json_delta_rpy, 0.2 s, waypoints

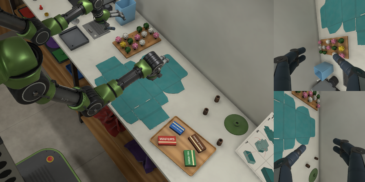R 767 -149 292, 75 31 -59, 60 8 80, 72, tips 0 -45 146, 12 44 147, -12 44 147. L 778 247 281, 75 -22 -63, -59 20 -78, 72, tips 0 45 146, 12 -44 147, -12 -44 147. Base. Camera -76 -942 1679, 38 44 -81, 80 -60 5

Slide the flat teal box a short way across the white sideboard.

{"right": {"position": {"x": 28.3, "y": -62.8, "z": 32.8}, "rotation": {"roll": -4.7, "pitch": -7.7, "yaw": 1.8}, "thumb": {"thumb_x": 0.0, "thumb_y": -1.1, "thumb_z": 0.3}, "index": {"index_x": 0.0, "index_y": 0.4, "index_z": 0.0}, "middle": {"middle_x": 0.0, "middle_y": 0.4, "middle_z": 0.0}}, "left": {"position": {"x": 21.7, "y": -60.5, "z": 43.1}, "rotation": {"roll": -3.5, "pitch": -7.2, "yaw": -2.8}, "thumb": {"thumb_x": 0.0, "thumb_y": -0.1, "thumb_z": 0.4}, "index": {"index_x": 0.0, "index_y": -0.4, "index_z": 0.0}, "middle": {"middle_x": 0.0, "middle_y": -0.4, "middle_z": 0.0}}, "base": {"forward": 0.1, "left": -0.2, "turn_left": 0.0}}
